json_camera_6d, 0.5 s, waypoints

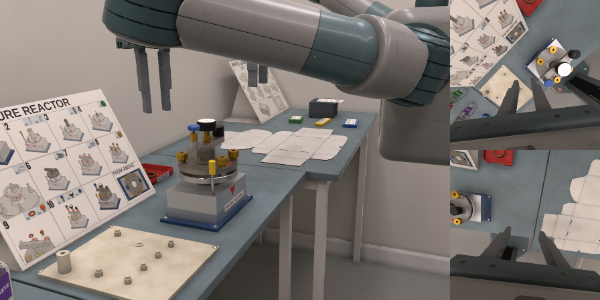R 91 -190 1229, 2 96 27, 41 -25 88, 70. L -140 -91 918, 4 96 27, 87 -17 47, 30. Base. Camera 414, -2 -96 -27
{"right": {"position": [0.091, -0.190, 1.229], "rotation": [-0.910, -0.095, 0.403, 0.413, -0.250, 0.875], "gripper": 0.070}, "left": {"position": [-0.140, -0.091, 0.918], "rotation": [-0.497, -0.218, 0.840, 0.867, -0.170, 0.468], "gripper": 0.030}, "base": [0.000, 0.000, 0.000]}

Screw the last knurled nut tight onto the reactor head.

{"right": {"position": [0.091, -0.190, 1.228], "rotation": [-0.910, -0.096, 0.403, 0.413, -0.252, 0.875], "gripper": 0.070}, "left": {"position": [-0.147, -0.080, 0.812], "rotation": [-0.729, -0.171, 0.662, 0.684, -0.209, 0.699], "gripper": 0.080}, "base": [0.000, 0.000, 0.000]}
